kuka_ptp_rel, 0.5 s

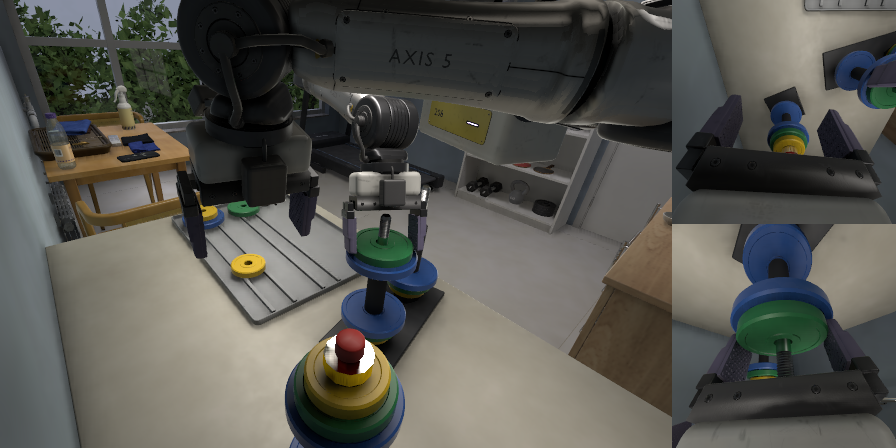R joints 92 -15 -100 80 87 -60 18, 407 280 215, 7 37 -93, -98 19 0, 91. L joints 101 50 -98 79 104 -86 -54, 606 349 307, 3 -17 -99, -99 -14 0, 94. Torso joints 384. Base. Camera 639 658 479, -33 -81 -48, -94 35 6

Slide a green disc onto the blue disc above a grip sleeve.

R: PTP_REL {A1 -0.25, A2 -0.05, A3 -0.17, A4 -0.02, A5 -0.24, A6 0.12, A7 0.09}
R: GRIP(94.0)
L: PTP_REL {A1 0.00, A2 0.03, A3 0.00, A4 0.12, A5 0.01, A6 0.01, A7 0.08}
